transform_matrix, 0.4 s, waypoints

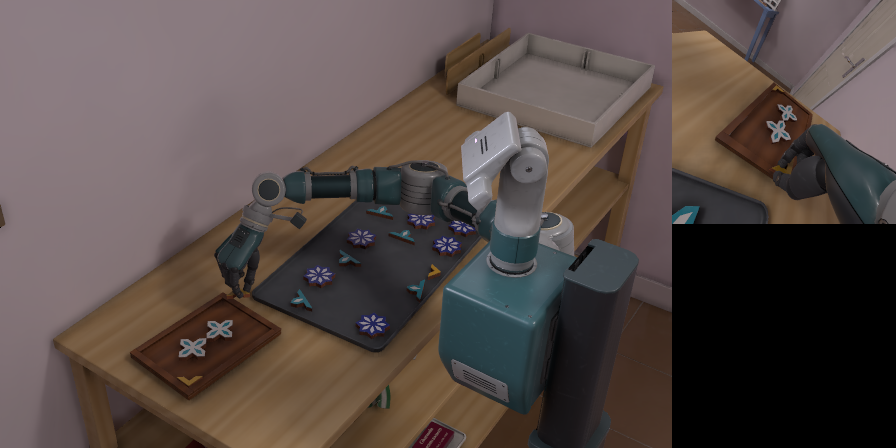R 624 32 898, -1 1 -100, 7 100 1, 0, tips 15 38 124, 16 57 125, 7 45 63, -10 42 56, -22 42 51. Base. Camera -396 1088 2091, 48 -66 -58, -81 -59 0
matrix: -0.998 0.068 -0.011 0.624 0.068 0.998 0.014 0.032 0.012 0.013 -1.000 0.898; gripper: 0.000; thumb: 0.015 0.038 0.124; index: 0.016 0.057 0.125; middle: 0.007 0.045 0.063; ring: -0.010 0.042 0.056; little: -0.022 0.042 0.051
base: 0.000 0.000 0.000

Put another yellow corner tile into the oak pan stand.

matrix: -0.996 0.092 0.001 0.654 0.092 0.996 0.014 0.053 0.000 0.014 -1.000 0.883; thumb: 0.016 0.049 0.121; index: 0.017 0.046 0.121; middle: 0.006 0.045 0.063; ring: -0.011 0.042 0.056; little: -0.021 0.041 0.051
